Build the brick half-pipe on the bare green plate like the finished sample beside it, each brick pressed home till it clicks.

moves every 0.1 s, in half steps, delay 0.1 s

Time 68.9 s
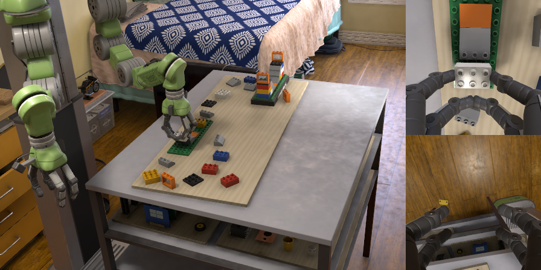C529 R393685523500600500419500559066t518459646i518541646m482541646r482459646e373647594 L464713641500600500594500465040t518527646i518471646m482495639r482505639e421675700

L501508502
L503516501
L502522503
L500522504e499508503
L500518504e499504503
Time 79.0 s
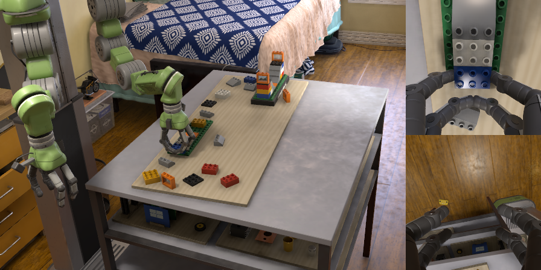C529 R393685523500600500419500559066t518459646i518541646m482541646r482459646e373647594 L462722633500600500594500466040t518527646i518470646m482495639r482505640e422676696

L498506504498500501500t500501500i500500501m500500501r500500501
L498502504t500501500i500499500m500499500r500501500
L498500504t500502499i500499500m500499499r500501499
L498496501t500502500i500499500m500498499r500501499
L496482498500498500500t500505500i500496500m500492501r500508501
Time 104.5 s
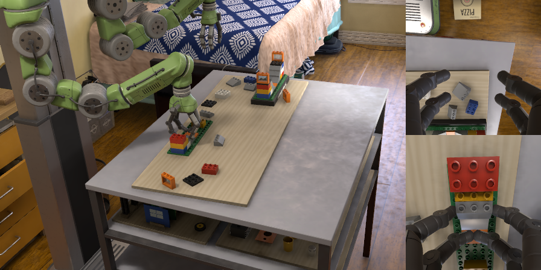C529 R469716652500600500406500534044t519472646i518532647m482507640r482493640e396675641 L496685797500600500539500592064t519540646i518460646m482459647r482541647e438647752

R497494502t500498500i500501500m500502500r500498500
R500480507500502500500t500491500i500507500m500516504r500484504
R505468518500504500500t500484501i500515500m500528506r500472506
R514474545500506500500t500485501m500531506r500469506e523476518
R523490573500510500500t500492500i500508500m500523503r500477503e532482532
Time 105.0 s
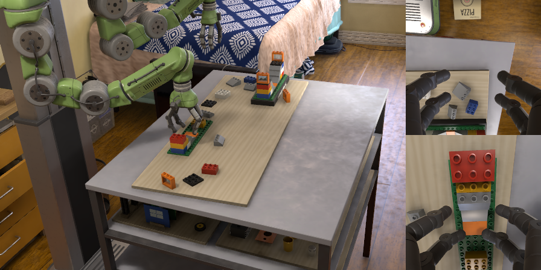C529 R471712657500600500407500536071t519457647i518544647m482530646r482470646e398672643 L495685797500600500539500592064t519540646i518460646m482459647r482541647e437647752

R531500594502514499500t500499500i500501500m500513501r500487501e543488542 Le501500502
R536504605502516499500i500497500
R535502608501516497500m500503500r500497500
R535500608501516497500i500498500
R535502608502516499500
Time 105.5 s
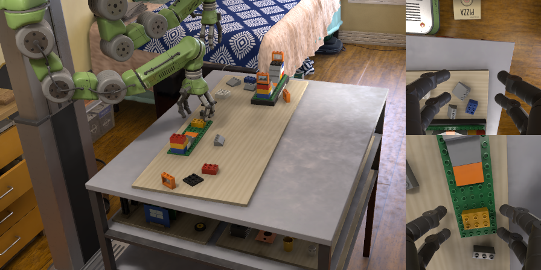C529 R481713684500600499413500549072t519456647i518544647m482543647r482457646e411668656 L496685797500600500539500592064t519540646i518460646m482459647r482541647e437647752

R534502606502516499500
R529502595502514499500
R526502578502512496500
R517508553502508496500
R509516530
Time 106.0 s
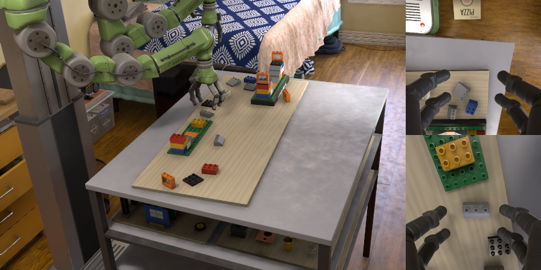C529 R489714707499600499419500558071t519456647i518544647m482543646r482457646e422659670 L496685797500600500539500592064t519540646i518460646m482459647r482541647e437647752

R502512511502502499500
hold
hold
hold
R497518499t500503500i500497500m500497500r500503500
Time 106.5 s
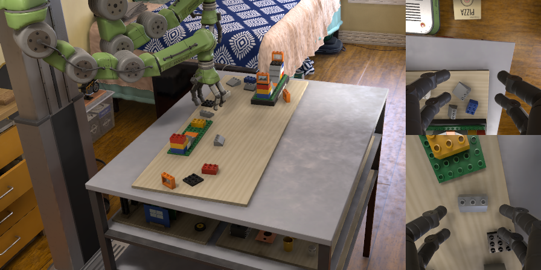C529 R490716709500600500419500559071t519456647i518544647m482543646r482457646e422658671 L495685797500600500539500592064t519540646i518460646m482459647r482541647e437647752

R497536499t500508500i500492500m500491500r500509500
R496532498t500512500i500488500m500488500r500512500
R496516498t500512500i500488500m500488500r500512500
R496506498t500512500i500488500m500488500r500512500
Rt500512500i500488500m500488500r500512500
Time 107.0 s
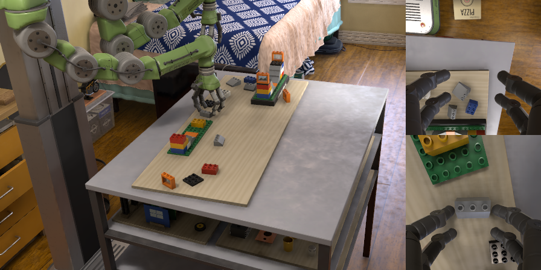C529 R490722709500600500419500559045t519470647i518531647m482530647r482470647e422660670 L495685797500600500539500592064t519540646i518460646m482459647r482541647e437647752

Rt500507498i500490498m500491498r500509498
Rt500520493i500470489m500474490r500526490
Rt500533484i500453475m500461477r500539477
Rt500536482i500450471m500462476r500538476
Rt500540480i500447469m500474483r500526483
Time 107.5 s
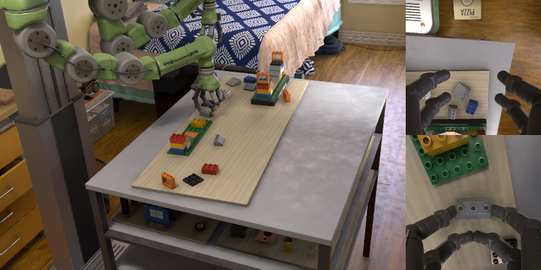C529 R490722709500600500419500559040t519473646i518529646m482505638r482495638e422660670 L495685797500600500539500592064t519540646i518460646m482459647r482541647e437647752

Rt500539481m500475485r500525485
Rr500525486
Rr500525485
R496494498
R494478494
R493462485502498499500
R484456460500494500500
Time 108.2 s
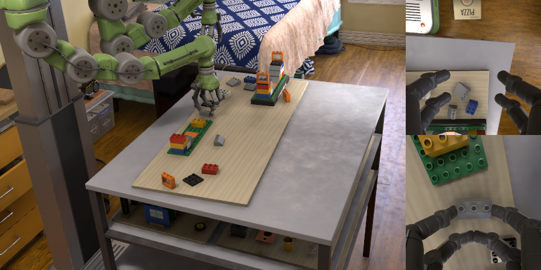C529 R489719708500600500419500559040t519473646i518529646m482505639r482495639e421661669 L495685797500600500539500592064t519540646i518460646m482459647r482541647e437647752

R473460434500490500500
R464464414500488500500
R462468403498488501500
R462472399498488501500
R461476397498486501500
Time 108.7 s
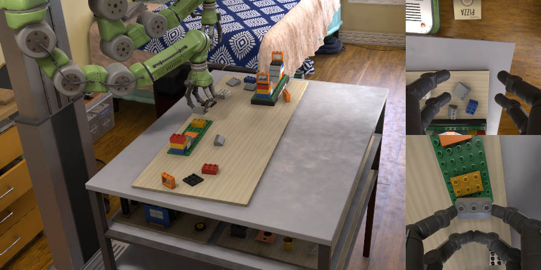C529 R482710688501600501414501551040t519473646i518529646m482505639r482495639e412668657 L495685797500600500539500592064t519540646i518460646m482459647r482541647e437647752

R461478397498484501500
R461478397499486503500
R460478395498486504500
R462480399497486502500
R466484413498488501500
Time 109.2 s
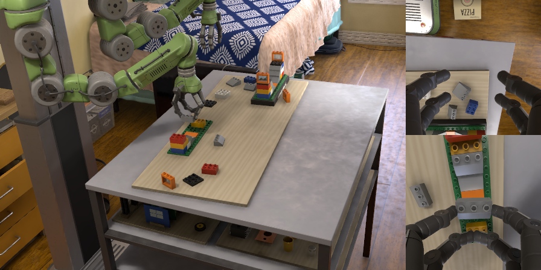C529 R472704661501600501408500540040t519473646i518529646m482505639r482495639e399667644 L495685797500600500539500592064t519540646i518460646m482459647r482541647e437647752

R473490432498490501500
R482502457
R489510476
R494508490498498501500
hold
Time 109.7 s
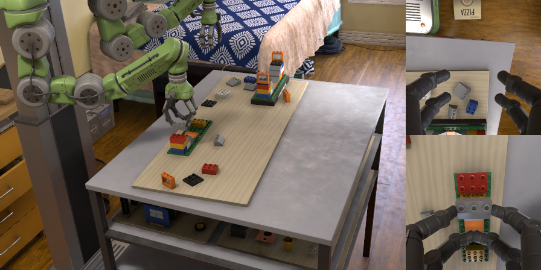C529 R467703648500600500406500534040t519473646i518529646m482505639r482495639e394667640 L495685797500600500539500592064t519540646i518460646m482459647r482541647e438647752

R497500499
hold
R497500499
R500508500
R500516500
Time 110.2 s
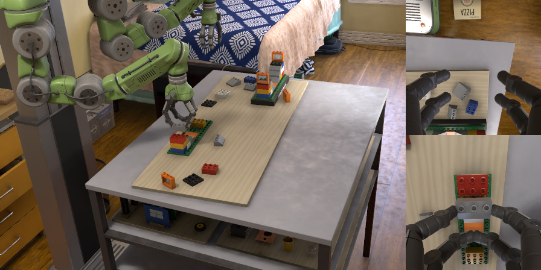C529 R467704648500600500406500534040t519473646i518529646m482505639r482495639e395667640 L495685797500600500539500592064t519540646i518460646m482459647r482541647e437647752

R497522499e500510500
R497522499500502500500e497506499
R496518498
R496514498
R496510498
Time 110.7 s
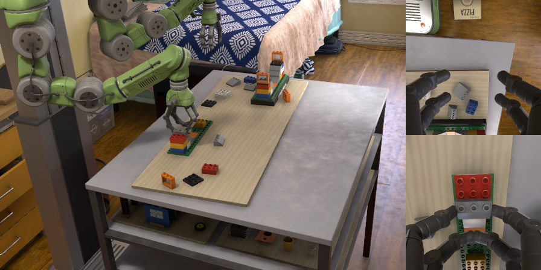C529 R467710648500600500406500535040t519473646i518529646m482505639r482495639e394669640 L495685797500600500539500592064t519540646i518460646m482459647r482541647e437647752

R497506499
hold
R496500498
hold
R499502498
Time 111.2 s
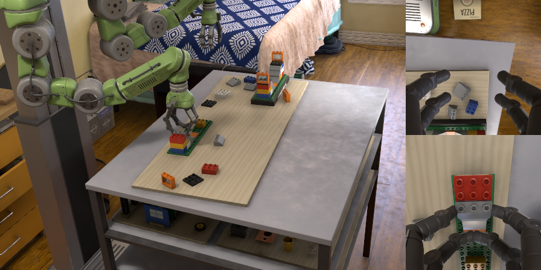C529 R467710648500600500406500534040t519473646i518529646m482505639r482495639e394670640 L495685797500600500539500592064t519540646i518460646m482459647r482541647e437647752

R499504498
R497506499
R497510499
R496516498503500501500
R494520499
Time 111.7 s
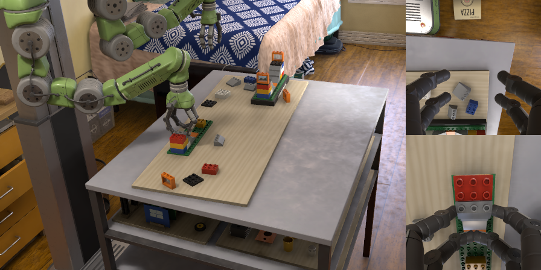C529 R467711648500600500406500534040t519473646i518530646m482505639r482495639e394671640 L495685797500600500539500592064t519540646i518460646m482459647r482541647e437647752

R494522499
R492524498502500503500
R492528498
R492530498
R492528498
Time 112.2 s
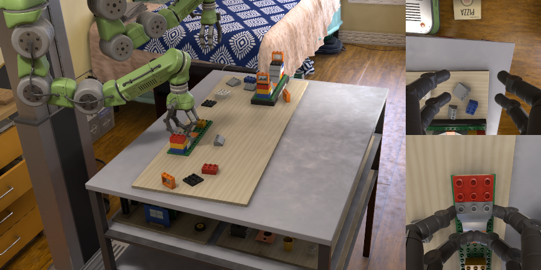C529 R467712648500600500406500534040t519473646i518529646m482505639r482495639e394671640 L495685797500600500539500592064t519540646i518460646m482459647r482541647e438647752

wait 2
R494518499t500521493i500469490m500486493r500514493
R494510499503500501500t500499500i500499501m500499500r500501500
R497506499i500500501m500501500r500499500
R497502499502500499500t500499500i500501500
R497498499t500499500i500501500m500501499r500499499
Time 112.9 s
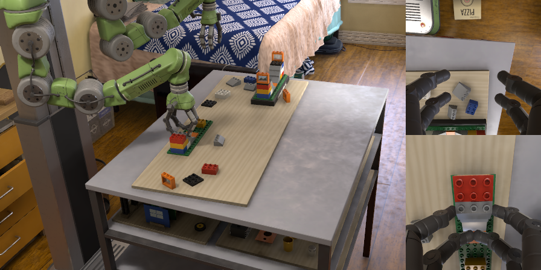C529 R468712648500600500406500534044t519471646i518532646m482507640r482493640e394671640 L495685797500600500539500592064t519540646i518460646m482459647r482541647e438647752

R497494499t500498500i500501500m500502500r500498500
R500478493t500491500i500507500m500516504r500484504
R505460482t500485501i500515500m500528506r500472506
R521458458500498500500t500485501i500518500m500531506r500469506
R536470433500496500500t500492500i500510500m500523503r500477503
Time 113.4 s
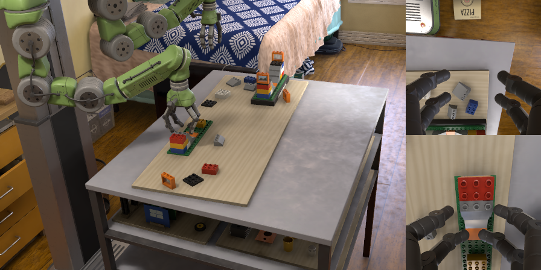C529 R469706646500600500406500534065t519460647i518542647m482525645r482475645e396666638 L495685797500600500539500592064t519540646i518460646m482459647r482541647e437647752

R550486411t500499500i500501500r500487501
R557500400499496498500i500495500m500506500r500494500e550474466 Le501502502
R556520398499496498500r500497500
R552536403499496498500r500498500
R545542415499496498500
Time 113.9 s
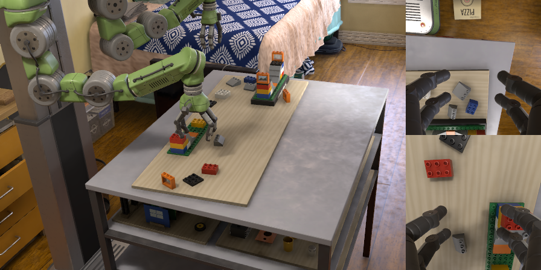C529 R483707622499600501405499531072t519456647i518545647m482543647r482457647e410661629 L496685797500600500539500592064t519540646i518460646m482459647r482541647e437647752

R536536430
R523532455
R513528475
R502518489
R498506497
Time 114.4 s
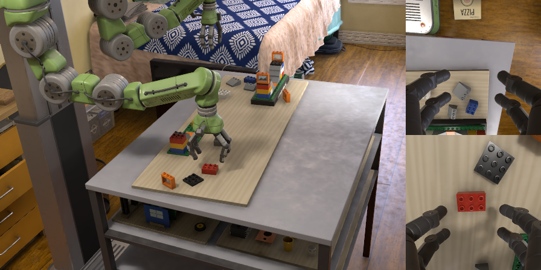C529 R491716608499600500404499529071t519456647i518544647m482543647r482457647e415662624 L495685797500600500539500592064t519540646i518460646m482459647r482541647e437647752

hold
hold
R497500499500498500500
hold
R497510499t500506500i500495500m500494500r500506500e503516498
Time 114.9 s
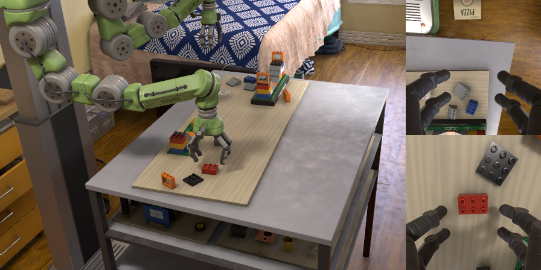C529 R490716608500600500404500529071t519456647i518544647m482543647r482457647e415662624 L495685797500600500539500592064t519540646i518460646m482459647r482541647e437647752

R497526499t500511500i500489500m500489500r500511500e500522500
R497534499t500512500i500488500m500488500r500512500
R497522499t500512500i500488500m500488500r500512500
R496514500t500512500i500488500m500488500r500512500
R497504499t500507500i500488500m500489500r500511500
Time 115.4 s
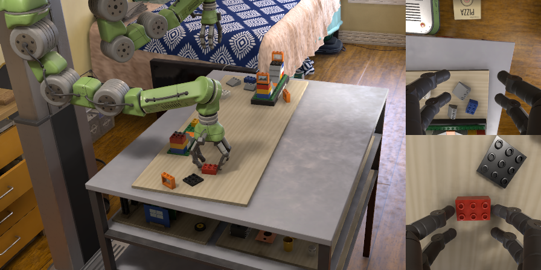C529 R491722608500600500404500529045t519470647i518532647m482530647r482470647e415666624 L495685797500600500539500592064t519540646i518460646m482459647r482541647e438648752

Rt500513496i500481495m500483495r500517495
Rt500526489i500462483m500468484r500532484
Rt500537481i500450470m500459473r500541473
Rt500536482i500451472m500470481r500530481
Rt500540480i500447469m500475485r500525485
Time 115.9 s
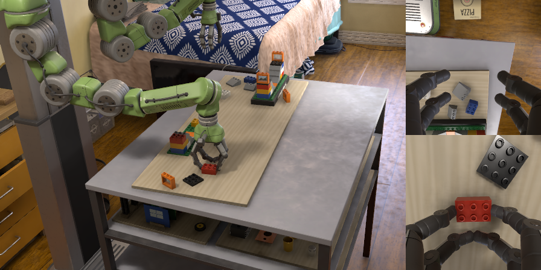C529 R491722608500600500404500529040t519473646i518529646m482505637r482495638e415666624 L495685797500600500539500592064t519540646i518460646m482459647r482541647e438648752

Rt500539481m500476486
Ri500447470m500475486
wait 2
R495478508m500475483r500526483
R494460520
R493460549
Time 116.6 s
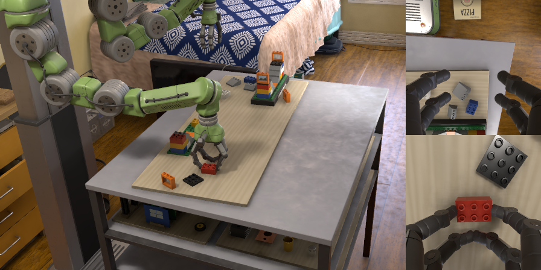C529 R491719609500600500404500529040t519473646i518529647m482504640r482495639e415665625 L495685797500600500539500592064t519540646i518460646m482459647r482541647e437648752

R489470580500502500500
R489474602
R487474615500502500500
R487474617
R487476617503502501500
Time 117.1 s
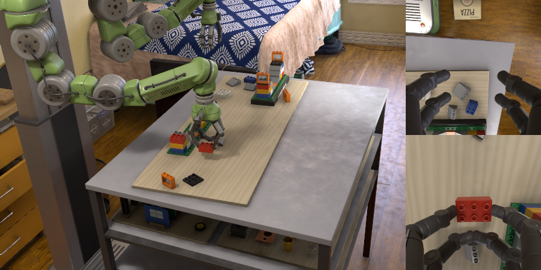C529 R489712634501600499405501530040t519473646i518529647m482504640r482495639e412665636 L495685797500600500539500592064t519540646i518460646m482459647r482541647e438648752

R487484617503504501500
R487492617
R486500620
R486504620500502500500
R486504620
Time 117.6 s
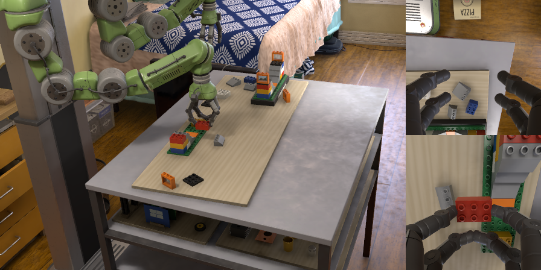C529 R486709666500600500405500532040t519473646i518529647m482504640r482495639e413665650 L495685797500600500539500592064t519540646i518460646m482459647r482541647e437648752

R485504616502502499500
R486504598
R490506577503502501500
R494512546
R495514522
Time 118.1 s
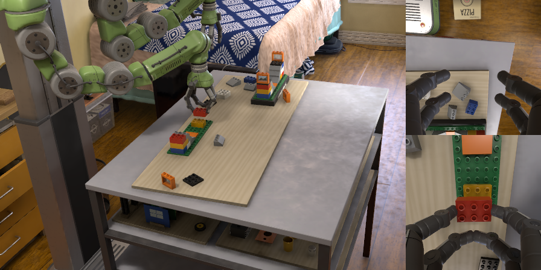C529 R484711692500600500406500534040t519473646i518529647m482504640r482495639e415664661 L495685797500600500539500592064t519540646i518460646m482459647r482541647e437648752

R496510505
hold
R497498499
hold
hold
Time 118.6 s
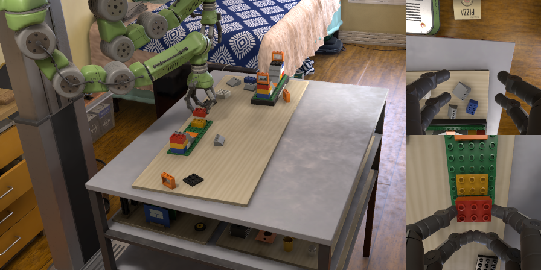C529 R483713694500600500406500534040t519473646i518529647m482504640r482495639e415665661 L495685797500600500539500592064t519540646i518460646m482459647r482541647e437648752

hold
R499506498
R500514500
R499520498
R496520498
R496518498
